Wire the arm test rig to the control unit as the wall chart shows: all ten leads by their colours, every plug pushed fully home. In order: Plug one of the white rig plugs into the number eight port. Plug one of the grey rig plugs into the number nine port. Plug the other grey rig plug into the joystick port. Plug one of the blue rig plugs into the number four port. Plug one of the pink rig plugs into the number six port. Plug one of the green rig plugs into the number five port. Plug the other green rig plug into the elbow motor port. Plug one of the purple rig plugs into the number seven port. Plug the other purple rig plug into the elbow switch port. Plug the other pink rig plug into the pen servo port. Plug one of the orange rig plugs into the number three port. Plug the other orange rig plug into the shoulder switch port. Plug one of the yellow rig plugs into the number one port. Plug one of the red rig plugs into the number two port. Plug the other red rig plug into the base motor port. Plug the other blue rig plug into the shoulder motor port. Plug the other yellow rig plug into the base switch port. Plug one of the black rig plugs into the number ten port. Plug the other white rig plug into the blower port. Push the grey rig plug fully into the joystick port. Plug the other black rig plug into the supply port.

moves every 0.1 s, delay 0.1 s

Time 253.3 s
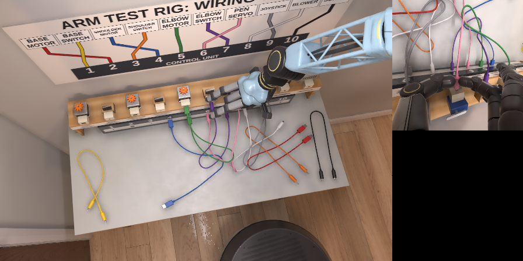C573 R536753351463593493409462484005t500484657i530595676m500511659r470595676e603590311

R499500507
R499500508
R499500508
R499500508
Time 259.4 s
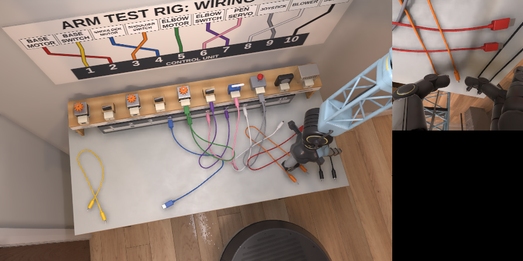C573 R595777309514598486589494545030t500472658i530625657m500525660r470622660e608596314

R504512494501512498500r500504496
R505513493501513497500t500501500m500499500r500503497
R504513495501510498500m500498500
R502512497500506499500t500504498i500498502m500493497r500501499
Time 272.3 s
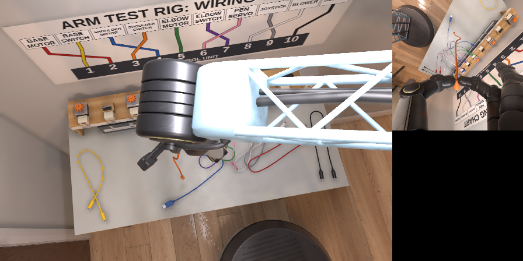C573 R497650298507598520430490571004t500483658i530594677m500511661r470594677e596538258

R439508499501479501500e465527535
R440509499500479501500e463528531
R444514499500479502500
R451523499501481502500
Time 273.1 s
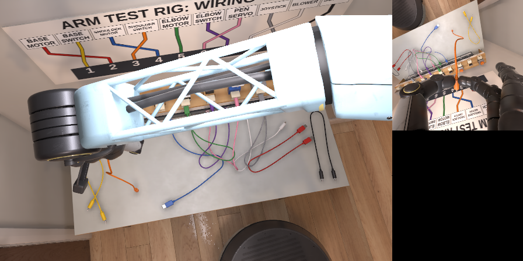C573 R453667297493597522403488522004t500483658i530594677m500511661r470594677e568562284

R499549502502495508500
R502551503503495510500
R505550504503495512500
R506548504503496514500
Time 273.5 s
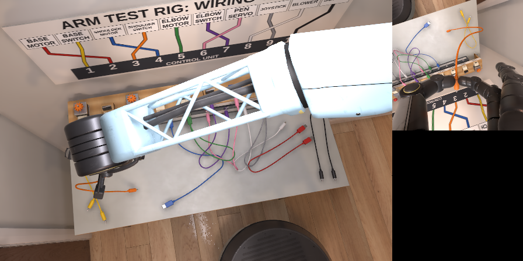C573 R451689298481595523403478513004t500483658i530594677m500511661r470594677e566569290

R506545503503496514500e498498497
R506535501502497512500e491492489
R506526501501498510500e491493490
R507522502501498508500e497503502
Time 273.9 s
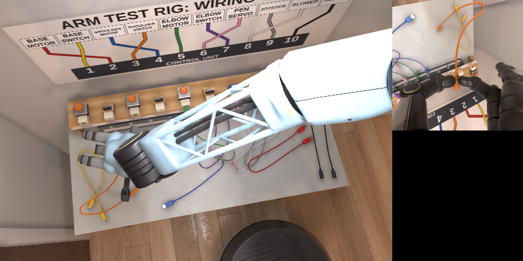C573 R452708299463589526409460506004t500483658i530594677m500511661r470594677e564570290

R507523503501498508500
R505523503501498508500t500513492m500480487
R505525503501498508500t500511493m500483489
R504527504501498509500t500510494m500484490e520544537
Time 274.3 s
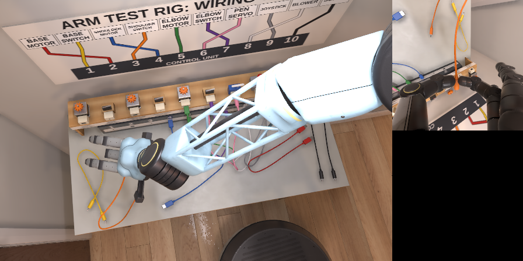C573 R454718300452584526414450502004t500483658i530594677m500511661r470594677e565576296

R505530504501497510500t500511493m500483489e519546534
R506531504501497510500t500512493m500481488e518546530
R508536507501496508500t500514492m500479486e516544527
R511544512500493507500t500514491m500478485r500501499e513543523
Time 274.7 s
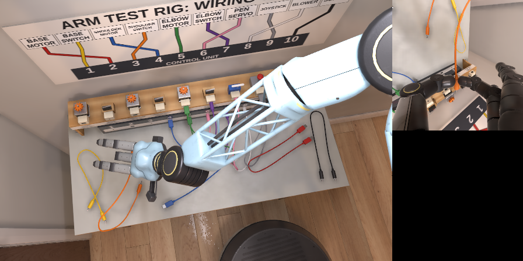C573 R455730302440576525421439498004t500483658i530594677m500511661r470594677e573594309

R513547515500491503500e505533515
R513543516500491494500i500501499e482508498
R511536515500492487500e462488484
R507530514500493485500
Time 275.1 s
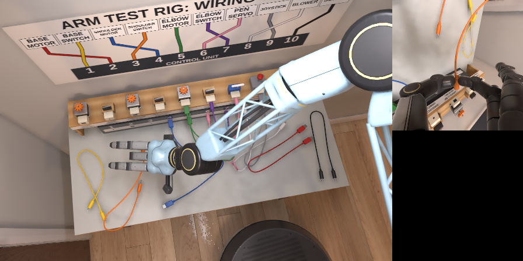C573 R460749307436575517423437488004t500483658i530594677m500511661r470594676e572606315

R506522512500495486500
R504513510500497487500
R502510507501498488500
R501509506501498488500
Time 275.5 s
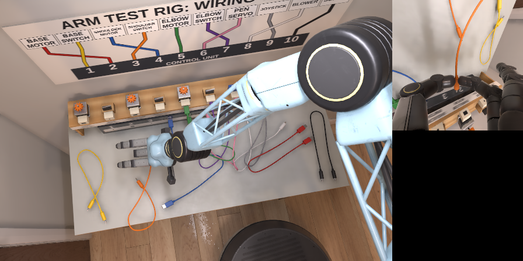C573 R463760312451586512414453481004t500483658i530595676m500511661r470595676e553600305

R501510507501498488500
R501510508501498488500
R501511508501498488500
R501514513501498487500
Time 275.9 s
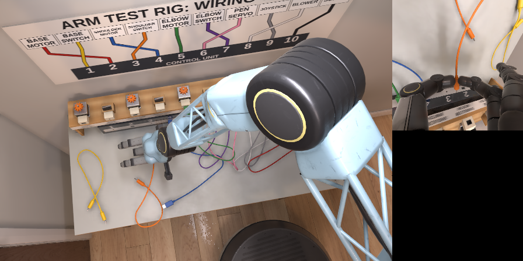C573 R463765315465593511408468478004t500483658i530595676m500511661r470595676e533596291

R502518517500499487500e451517462
R501520519500499487500e460524471
R501520524501499490500t500513492i500499501m500480487r500499501
R500519526501500495500m500479486
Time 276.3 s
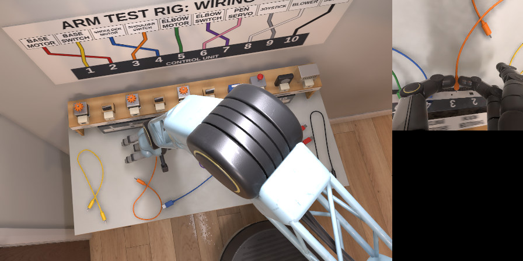C573 R464772322482598510404485475004t500483658i530595676m500511661r470595676e515602277

R499515522500501498500m500480487
R499511517t500512493m500482489
R499505508t500510494i500499500m500484490r500499500
R500502502t500507496i500498500m500489494r500498500
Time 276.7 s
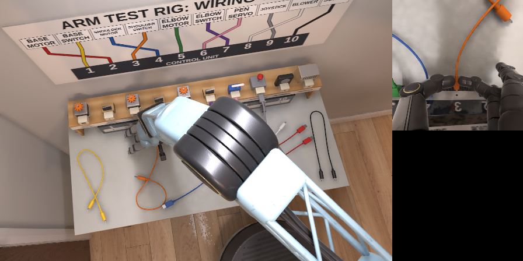C573 R464779332487599510404490475004t500483658i530594677m500511661r470594677e511612279

Ri500499500r500499500
Ri500501500r500501500
hold
R500499502
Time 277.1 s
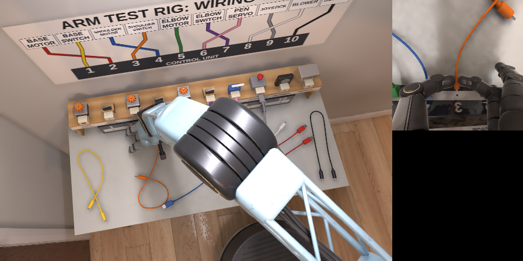C573 R463780332487599510404490475004t500483658i530593677m500511661r470593677e511613279

R499498503499500500500
R499498504498500500500
R498498505498500499500
R498499505
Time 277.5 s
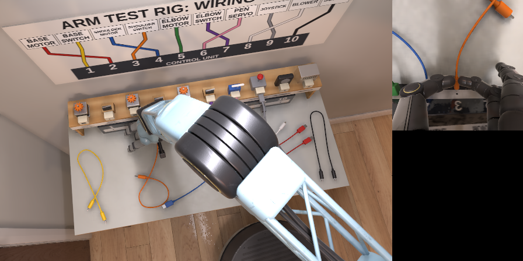C573 R463779333487599509404489475004t500483658i530594677m500511661r470594677e512613280

R499501503
R499502504
R499503504
R500502504
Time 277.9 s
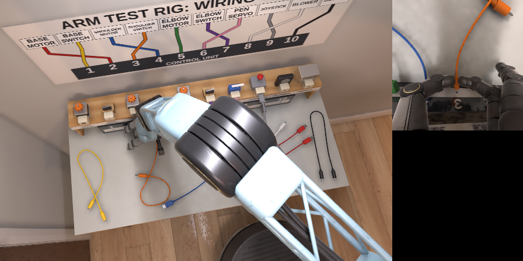C573 R462779335488599508404490476004t500483658i530594677m500511661r470594677e512615280

R500500504
R499499504i500501499r500501499
R499499503
R498499503500499501500t500509494m500487492
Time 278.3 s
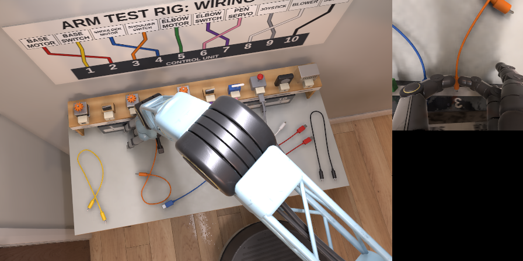C573 R462780336488599508404490475004t500483658i530594677m500511661r470594677e512616281

R498499503501498501500t500510494m500484491
R498499504502498500500t500512493m500482489
R497499504502497501500t500513492m500480488
R497499504t500514491m500478486
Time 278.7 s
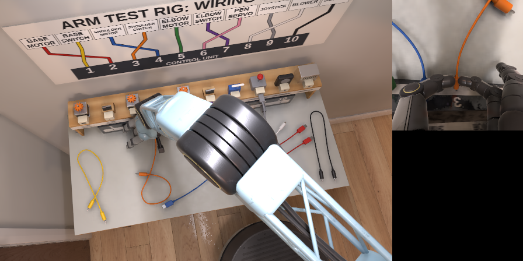C573 R461780337487599509404490473004t500483658i530594676m500510661r470594676e512616281

Rt500515490
hold
hold
R499499502t500514491m500480487
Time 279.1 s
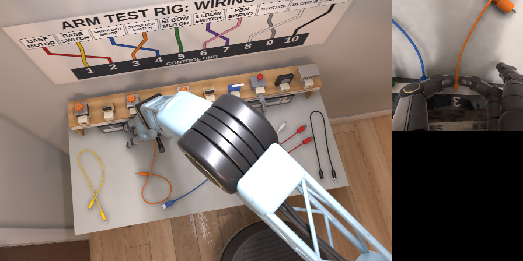C573 R461780337486599509405489472004t500483658i530594676m500510661r470594676e513616282

R500500500t500506496m500490495
R501501496t500499500m500499500
R502503493501501500500m500501500
R503506490t500499500
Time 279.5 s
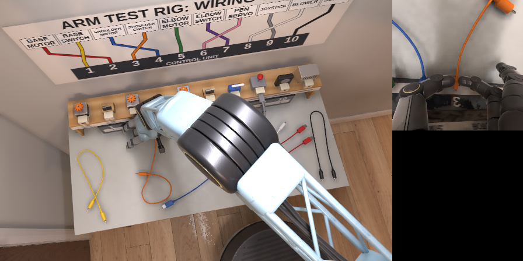C573 R461780337486598510405489472005t500482658i530594676m500511661r470594676e513615282

R502507491501501500500t500499500m500501499
R501504496t500497500i500502499m500502500r500502499
Rt500495500i500507497m500506500r500507497
Rt500497500i500518490m500506500r500516492
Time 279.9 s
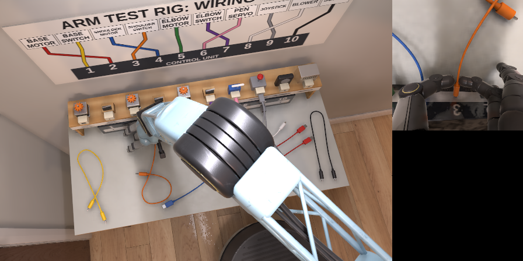C573 R462782334486598511404490473009t500481658i530596675m500513661r470596676e511616280

R500500499t500504500i500528482m500496499r500528482
Rt500507500
hold
Rt500505500m500495500
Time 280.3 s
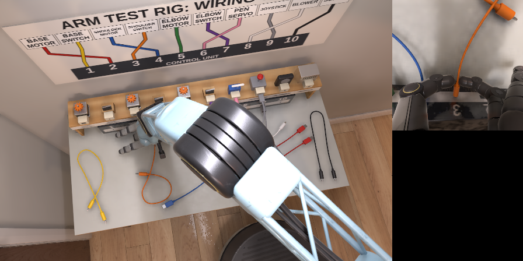C573 R462782334486598511404489473005t500483658i530623658m500511660r470623659e511616280

Rt500504500m500495500
Rt500499500m500499500
Rt500502498i500499501m500496497r500499501
Rt500504498i500495504m500494497r500495504
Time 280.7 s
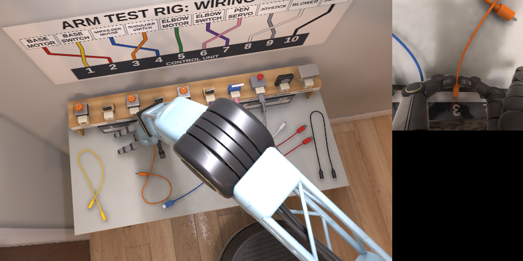C573 R462782334486598511404490473002t500484659i530625657m500510661r470625657e511616280

Rt500504498i500492507m500494497r500492507
R500497501i500492506r500493506
R499495503i500492506m500494497r500492506
R498496505i500493505
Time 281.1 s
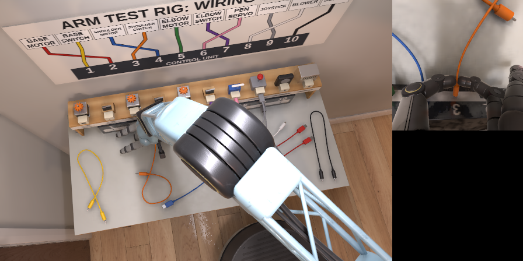C573 R462781334486598511404490473001t500485658i530616664m500509660r470617664e511615280

R498497507t500504498i500492505m500493497r500495503
R497498509i500492505m500492496r500493505
R497499511t500505498i500492505r500492505
R498498512t500505497i500492505m500491495r500493504
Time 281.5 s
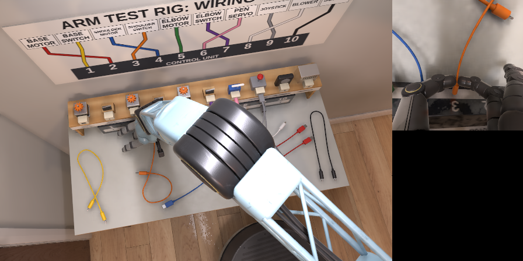C573 R461781335486598511404490473001t500485658i530607670m500509660r470609669e511615280

R499498512
R499498509i500496502r500496502
Rr500495502
hold
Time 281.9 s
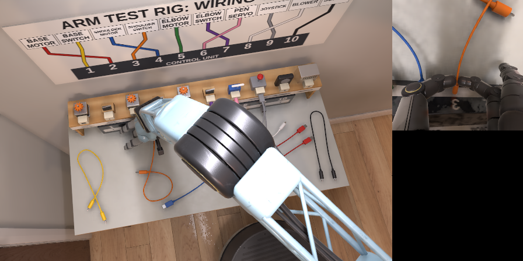C573 R461781336486598511404490473001t500485658i530599675m500509660r470602673e511616280

Ri500498500r500495502
hold
R500498504t500502498i500506497m500496497r500505498
R500498500t500496500i500516491m500505499r500517490
R501498499t500493500i500521487m500510500r500521487
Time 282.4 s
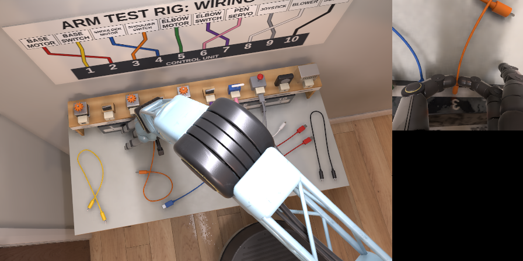C573 R461781336486598511404490473002t500485658i530601673m500510660r470600674e511616280

R501496498t500492500i500517488m500511500r500518487
R502489494i500513490m500507500r500513490
R503480490500498500500t500501500m500501500
R502471488499492499500t500499500m500501500
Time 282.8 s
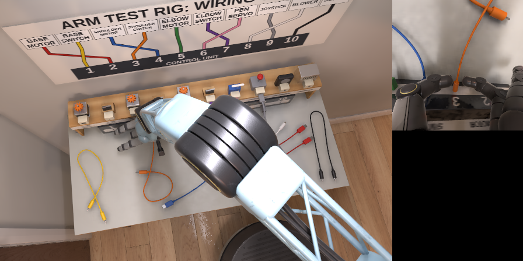C573 R462777335486598511404489473019t500478658i530623659m500520660r470622659e512613280

R502466487498485498500t500495500m500505500
R502458487498478498500t500494500e517465498
R501452485498473498500m500504500
R499451481497470497500
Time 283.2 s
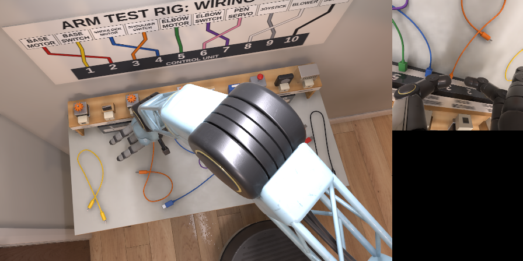C573 R462761328486599506415491449027t500474658i530625657m500524660r470624657e517600278

R498458478497468496500
R497476472497466495500
R495495466498464495500
R493508464499464495500e492505496
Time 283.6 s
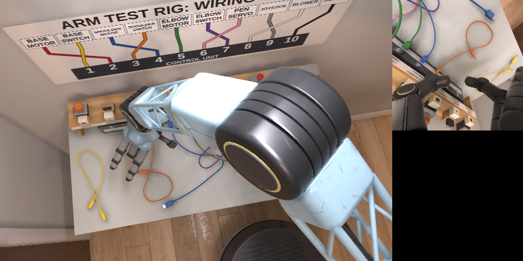C573 R461747317491600497449493414029t500473657i530625657m500525660r470624657e525587277

R493514464499465496500e487509494
R495520469499471496500e486514496
R496526477500479497500e485519498
R498532488500489499500e486523502
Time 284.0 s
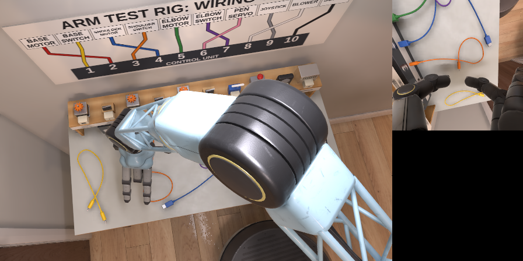C573 R459754302499600494495494400029t500473657i530625657m500525660r470624657e520590275

R499533496500496500500
R500533499500499500500
R501531499
R501529500
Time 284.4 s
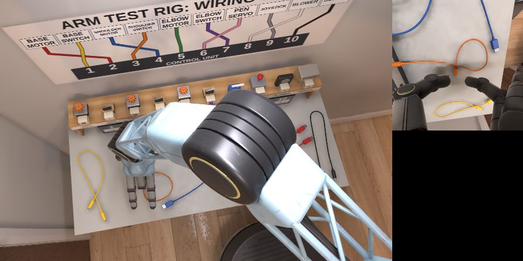C573 R458768300501600494502494400029t500473657i530625657m500525660r470624657e515601276

R501524500
R500514500
hold
hold
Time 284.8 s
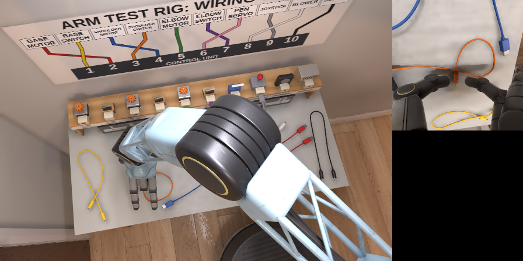C573 R458777300500600494501494400029t500473657i530625657m500525660r470624657e512609278

hold
R497508500t500503500m500498500
R493517500t500506500m500495500
R494519500m500495500
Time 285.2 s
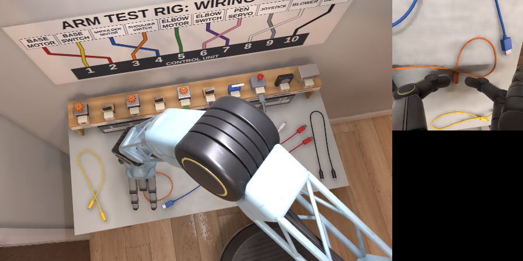C573 R457779300500600494501494400027t500474657i530625657m500524660r470624657e512611278

R496516500m500495500
R499512500t500499500m500498499
R500509500t500504498i500497502m500491496r500496504
R500505500t500501500i500500499m500499500r500501499
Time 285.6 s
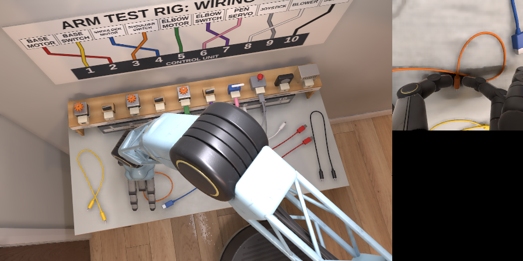C573 R456786301500600494501494400018t500478658i530625657m500519659r470624657e510618279

Rt500502499i500499500m500497499r500499500
Rt500500501i500502498m500503502r500502498
Rt500501501m500498501
Rt500504501m500497501
